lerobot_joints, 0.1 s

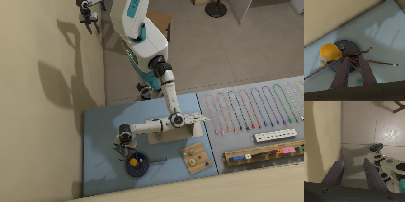R joints 85 110 -65 127 -76 105 -41, 240 -460 301, 0 0 -100, -87 49 0, 52. L joints 38 68 -33 101 -127 90 -116, 499 498 182, 29 27 -92, 69 -73 0, 26. Torso joints 397. Base. Camera 393 752 1395, -18 -37 -91, -85 53 -5
{"right_j1.pos": 85.1, "right_j2.pos": 110.1, "right_j3.pos": -65.2, "right_j4.pos": 127.5, "right_j5.pos": -76.0, "right_j6.pos": 104.8, "right_j7.pos": -41.1, "right_grip.pos": 40, "left_j1.pos": 38.5, "left_j2.pos": 67.6, "left_j3.pos": -33.0, "left_j4.pos": 100.5, "left_j5.pos": -126.8, "left_j6.pos": 90.2, "left_j7.pos": -116.3, "left_grip.pos": 21, "t1.pos": 397.5, "forward.pos": 0.0, "left.pos": 0.0, "turn_left.pos": 0.0}

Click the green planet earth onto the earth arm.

{"right_j1.pos": 85.1, "right_j2.pos": 110.1, "right_j3.pos": -65.1, "right_j4.pos": 127.5, "right_j5.pos": -76.0, "right_j6.pos": 104.8, "right_j7.pos": -41.1, "right_grip.pos": 40, "left_j1.pos": 39.7, "left_j2.pos": 67.4, "left_j3.pos": -32.8, "left_j4.pos": 100.1, "left_j5.pos": -126.4, "left_j6.pos": 91.3, "left_j7.pos": -117.0, "left_grip.pos": 21, "t1.pos": 397.5, "forward.pos": 0.0, "left.pos": 0.0, "turn_left.pos": 0.0}
